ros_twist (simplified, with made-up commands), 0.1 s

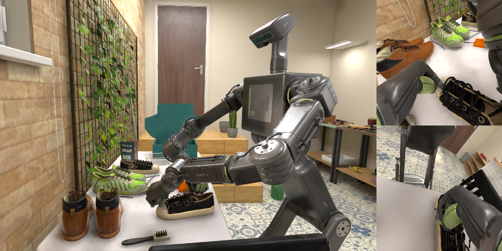R 335 -55 55, -4 -7 -100, -80 59 -1, 0, tips 17 42 107, 19 51 108, 7 45 62, -10 43 56, -22 42 51. L 487 -15 52, -26 -33 -91, -78 62 0, 0, tips 8 -54 120, 20 -35 119, 6 -46 63, -10 -43 56, -22 -42 51. Base. Camera 643 811 467, -29 -95 -13, -96 29 2

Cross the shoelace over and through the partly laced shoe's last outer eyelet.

right_twist: {linear: {x: 0.002, y: 0.005, z: 0.049}, angular: {x: -0.04, y: -0.04, z: -0.04}}
right_gripper: {position: 0.000}
right_thumb: {thumb_x: -0.012, thumb_y: -0.079, thumb_z: 0.045}
right_index: {index_x: -0.018, index_y: 0.075, index_z: 0.045}
right_middle: {middle_x: 0.000, middle_y: -0.009, middle_z: 0.023}
right_ring: {ring_x: 0.001, ring_y: -0.001, ring_z: 0.020}
right_little: {little_x: -0.001, little_y: -0.009, little_z: 0.016}
left_twist: {linear: {x: 0.000, y: 0.000, z: 0.000}, angular: {x: 0.00, y: 0.00, z: 0.00}}
left_gripper: {position: 0.000}
left_thumb: {thumb_x: 0.000, thumb_y: 0.000, thumb_z: 0.000}
left_index: {index_x: 0.000, index_y: 0.000, index_z: 0.000}
left_middle: {middle_x: 0.000, middle_y: 0.000, middle_z: 0.000}
left_ring: {ring_x: 0.000, ring_y: 0.000, ring_z: 0.000}
left_little: {little_x: 0.000, little_y: 0.000, little_z: 0.000}
cmd_vel: {linear: {x: 0.000, y: 0.000}, angular: {z: 0.00}}
